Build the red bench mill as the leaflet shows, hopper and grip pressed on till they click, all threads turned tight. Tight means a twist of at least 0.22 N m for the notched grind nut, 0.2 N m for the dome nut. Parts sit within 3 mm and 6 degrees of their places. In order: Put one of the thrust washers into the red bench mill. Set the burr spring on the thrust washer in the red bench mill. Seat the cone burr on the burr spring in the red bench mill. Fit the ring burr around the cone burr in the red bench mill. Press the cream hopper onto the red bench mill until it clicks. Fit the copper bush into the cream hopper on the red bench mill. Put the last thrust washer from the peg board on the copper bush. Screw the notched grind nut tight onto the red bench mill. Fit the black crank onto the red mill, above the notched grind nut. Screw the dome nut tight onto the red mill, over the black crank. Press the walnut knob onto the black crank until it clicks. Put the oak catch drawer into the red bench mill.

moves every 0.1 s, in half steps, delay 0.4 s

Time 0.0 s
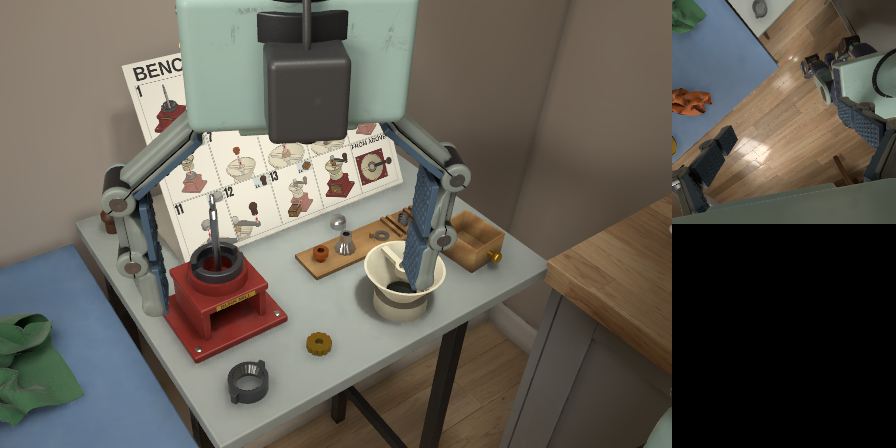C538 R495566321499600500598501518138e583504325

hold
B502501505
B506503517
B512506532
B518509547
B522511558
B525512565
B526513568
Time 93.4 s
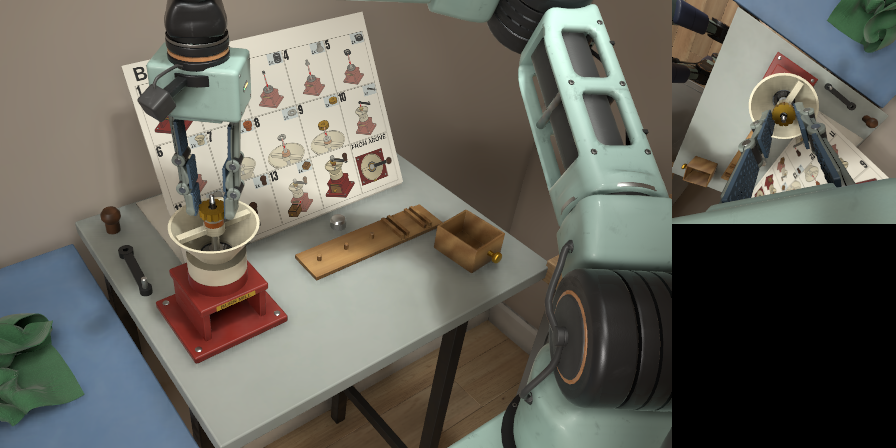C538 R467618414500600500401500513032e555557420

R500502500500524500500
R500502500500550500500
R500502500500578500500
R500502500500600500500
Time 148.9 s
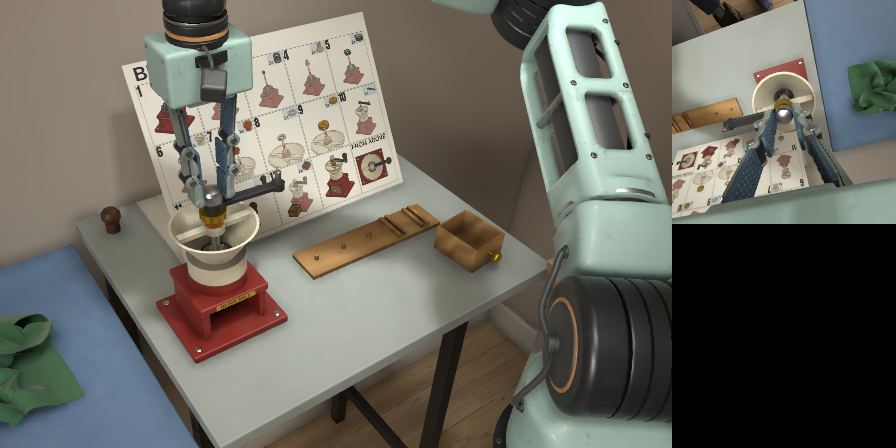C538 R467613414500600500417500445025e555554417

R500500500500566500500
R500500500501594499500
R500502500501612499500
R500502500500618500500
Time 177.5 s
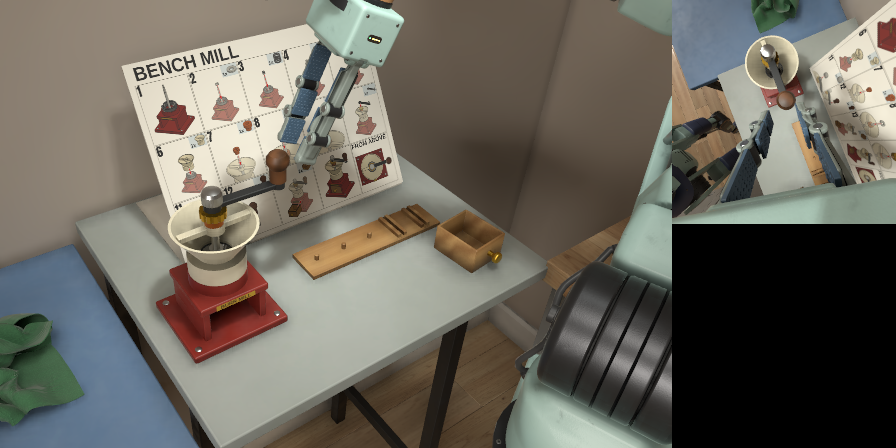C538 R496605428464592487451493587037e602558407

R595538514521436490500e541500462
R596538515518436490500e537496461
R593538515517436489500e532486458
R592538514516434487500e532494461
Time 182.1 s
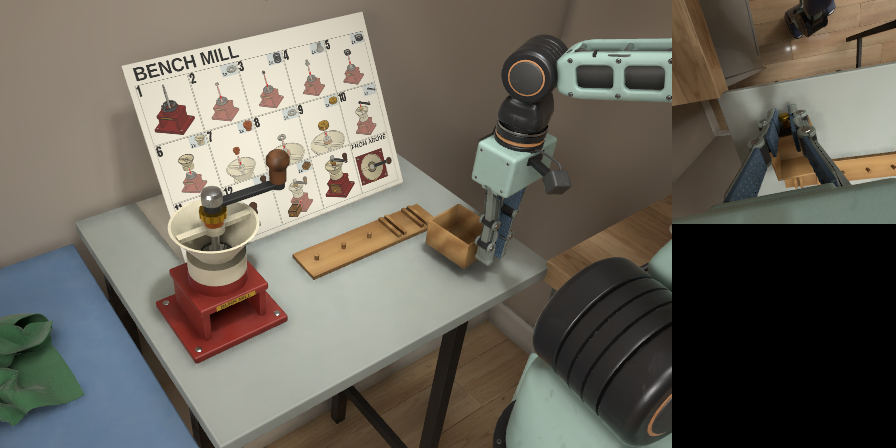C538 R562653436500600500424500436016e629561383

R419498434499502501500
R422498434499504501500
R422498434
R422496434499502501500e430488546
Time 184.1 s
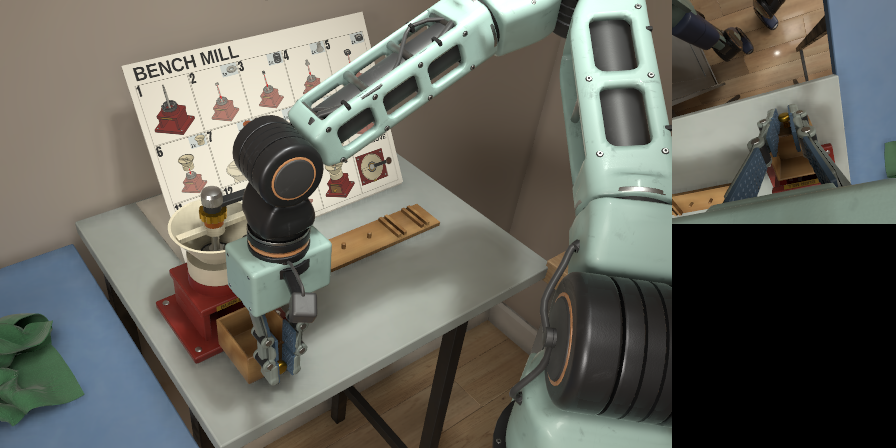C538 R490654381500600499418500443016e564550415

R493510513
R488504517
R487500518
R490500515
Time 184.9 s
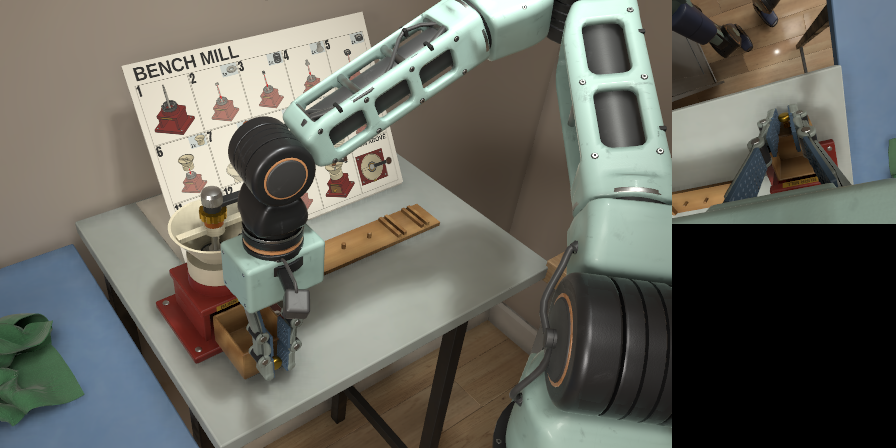C538 R488656385500600500418500443016e563552416

hold
R496500507508500506509
R489500514517500512500
R483502522522500514500
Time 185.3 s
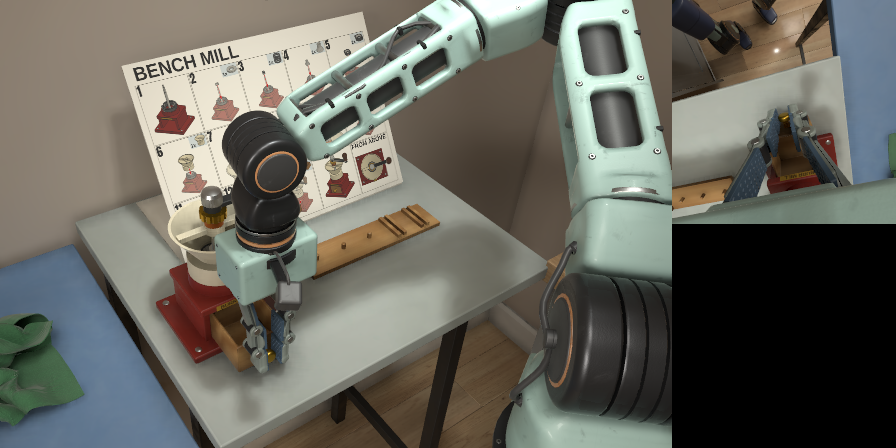C538 R486656388500600500418500443016e562552416

R480502528524500516500
R480502531521500516500
R480500531521500516500
R478500529521500516500
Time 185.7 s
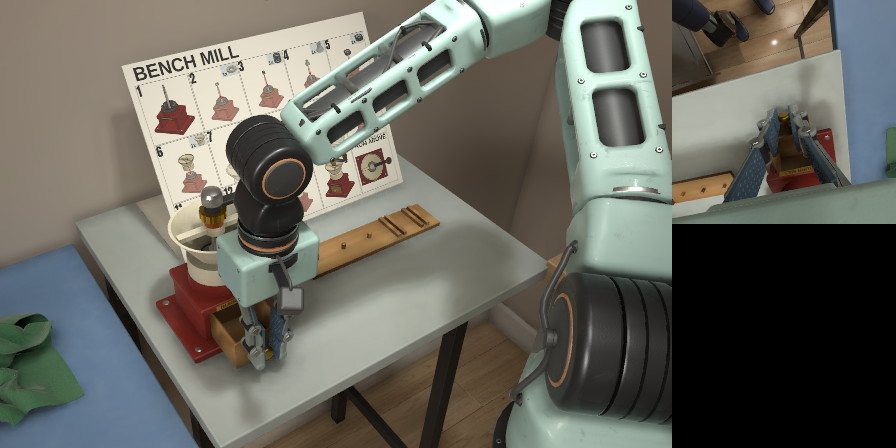C538 R485656389496600506418500443017e562550415

R478500527521500516500
R483500522517500512500
R490500515510500507500
R494500508
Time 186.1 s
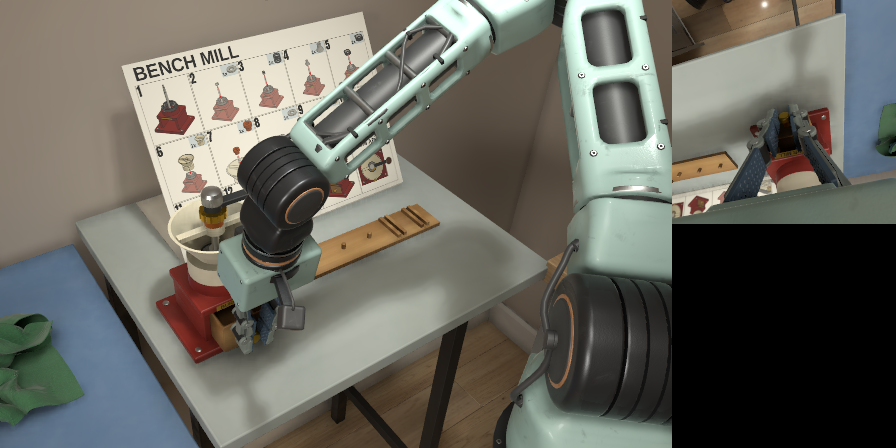C538 R480656396484596523418500443017e561546412

hold
hold
R497500503500500500517
hold
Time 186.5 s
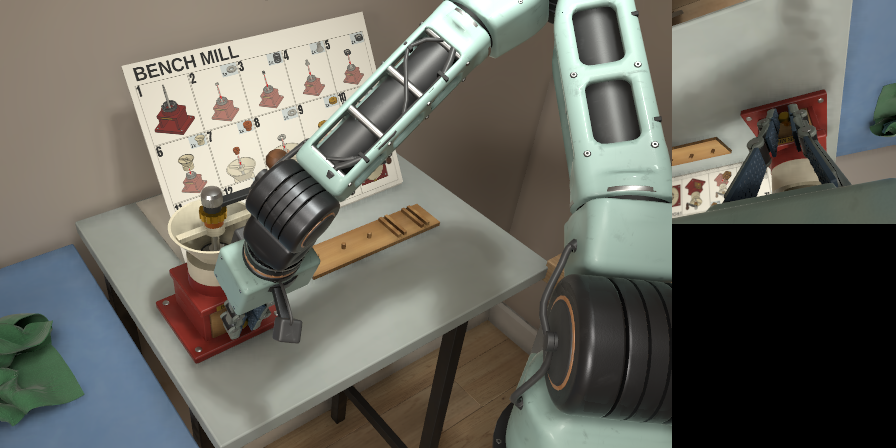C538 R477657401476591534418500443017e558545412

R500500500
hold
R503496497
R506488494
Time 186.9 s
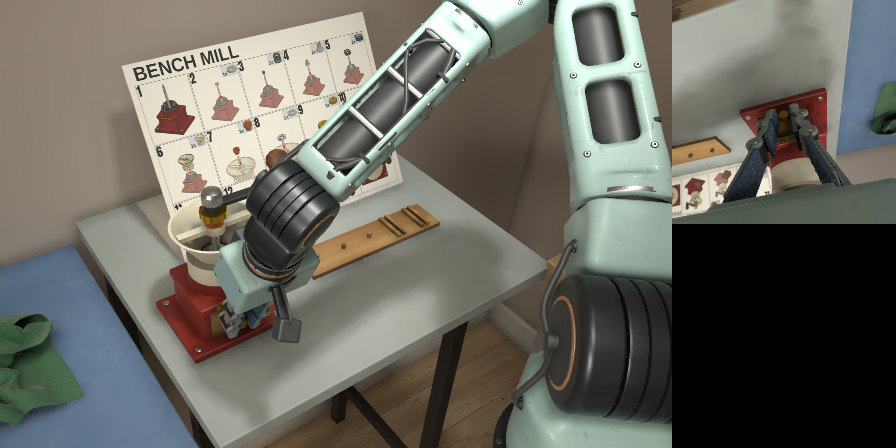C538 R476657401476591534418500443023e558545412

R510472487e514484489
R514454480497500497500e526472480
R517438478492500491500e536462471
R517426478485500487500e544468471
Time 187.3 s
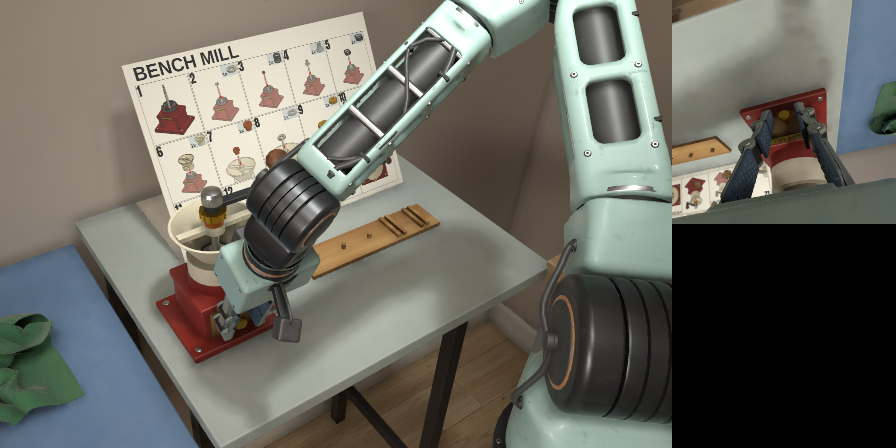C538 R477656401476591534418500443034e559545412

R517416478480500486500e546480478
R517414478478500486500e538490488
R514420478478500486500e526498495
R512430480480500486500e513502499
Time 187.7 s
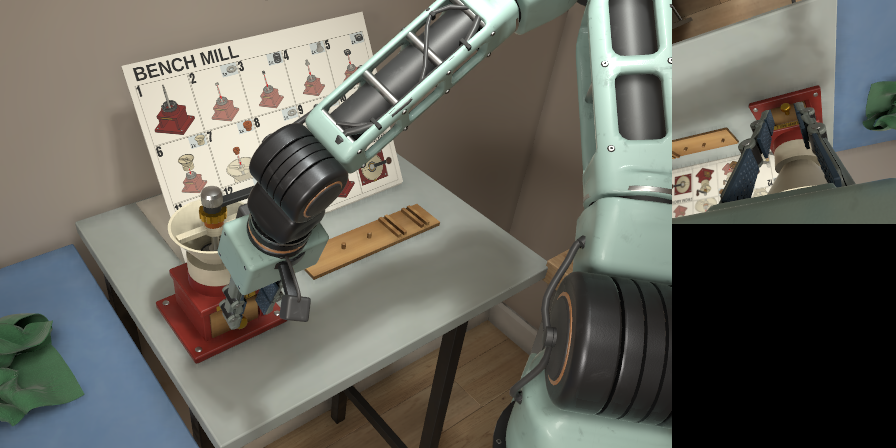C538 R480644396480593530418501443034e564539408

R510444485486500489500e504502501
R507464490490500493500
R503482494
R501494499
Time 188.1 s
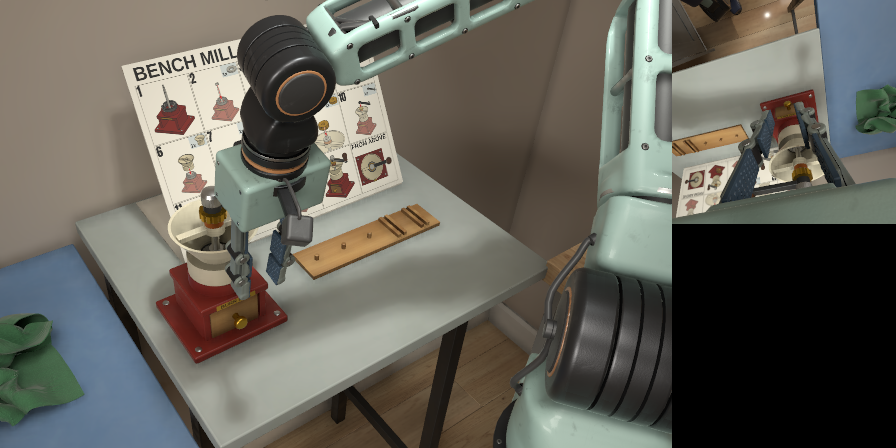C538 R483626391489598515418500443034e573536404

R500498500
hold
hold
hold
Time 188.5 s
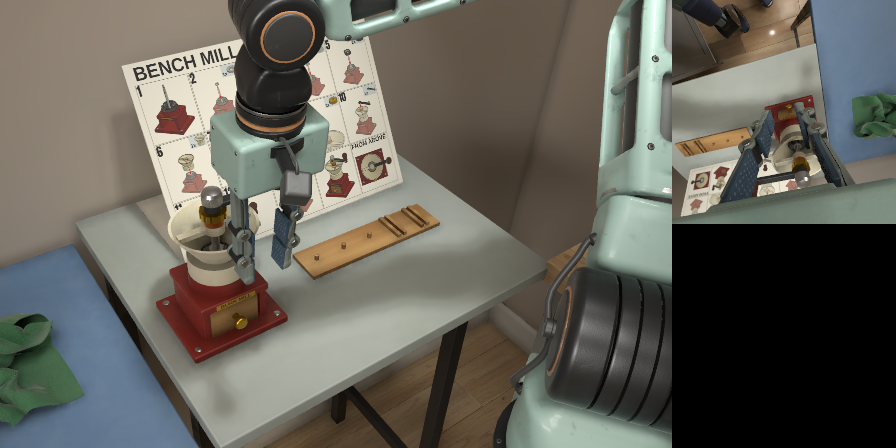C538 R485619389493599509418500443034e574536404

hold
hold
hold
hold
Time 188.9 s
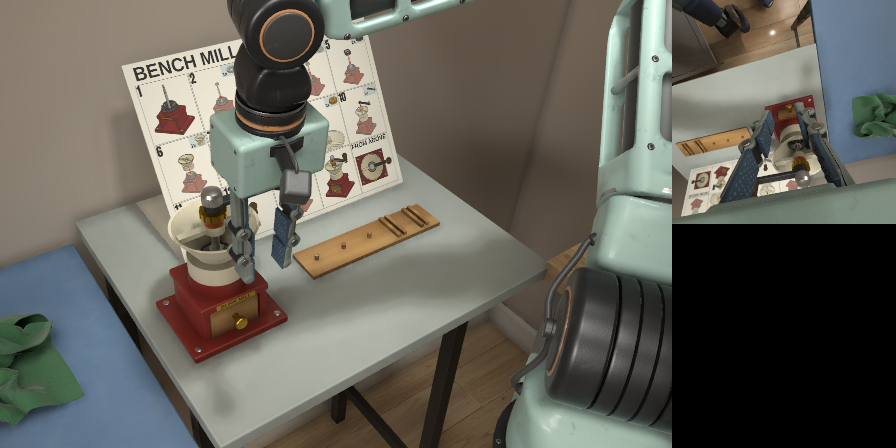C538 R485619389493599509418500443034e574536404

hold
hold
hold
hold
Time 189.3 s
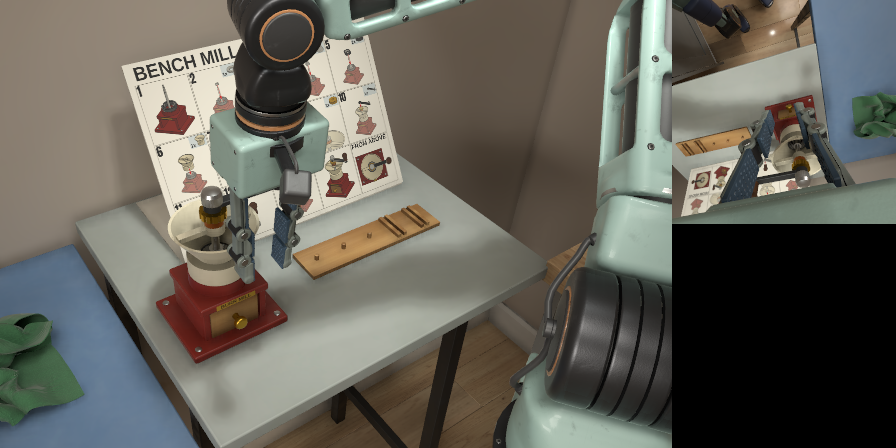C538 R485619389493599509418500443034e574536404

done
